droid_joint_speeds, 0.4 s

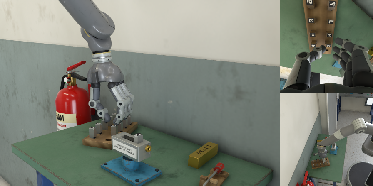R joints -66 47 -24 92 1 52 67, 483 423 85, 9 -9 -99, 73 -67 12, 21, tips 0 -13 176, 30 34 178, 0 32 178, -30 34 178. Torso joints 863. Camera 244 -449 377, 35 91 -23, 93 -37 0

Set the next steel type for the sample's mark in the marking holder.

[0.01, 0.03, 0.01, 0.00, 0.02, -0.04, 0.00, 0.86, 0.000, 0.000, 0.000, 0.000, 0.000, 0.000, 0.000, 0.000, 0.000, 0.000, 0.000, 0.000, 0.000]
